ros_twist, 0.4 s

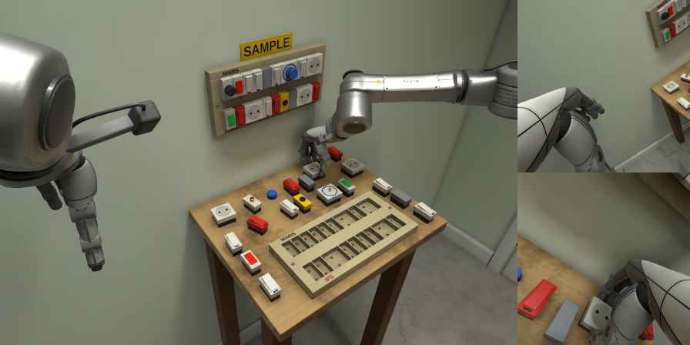R 719 -199 33, 0 0 -100, 100 -8 0, 46, tips 13 16 134, 25 76 136, 6 80 135, -11 76 132. L 502 364 315, 0 0 -100, -100 0 0, 104, tips 9 10 133, 25 -112 135, 6 -113 135, -11 -113 131. Base. Camera 140 355 605, 67 -43 -60, -56 -83 -2

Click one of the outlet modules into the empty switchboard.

right_twist: {linear: {x: -0.015, y: 0.000, z: 0.074}, angular: {x: 0.00, y: 0.00, z: 0.02}}
right_gripper: {position: 0.026}
right_thumb: {thumb_x: 0.007, thumb_y: 0.087, thumb_z: -0.022}
right_index: {index_x: -0.005, index_y: -0.036, index_z: -0.015}
right_middle: {middle_x: 0.000, middle_y: -0.032, middle_z: -0.008}
right_ring: {ring_x: 0.000, ring_y: -0.008, ring_z: -0.004}
left_twist: {linear: {x: 0.000, y: 0.000, z: 0.000}, angular: {x: 0.00, y: 0.00, z: 0.00}}
left_gripper: {position: 0.104}
left_thumb: {thumb_x: 0.000, thumb_y: 0.000, thumb_z: 0.000}
left_index: {index_x: 0.000, index_y: 0.000, index_z: 0.000}
left_middle: {middle_x: 0.000, middle_y: 0.000, middle_z: 0.000}
left_ring: {ring_x: 0.000, ring_y: 0.000, ring_z: 0.000}
cmd_vel: {linear: {x: 0.000, y: 0.000}, angular: {z: 0.000}}
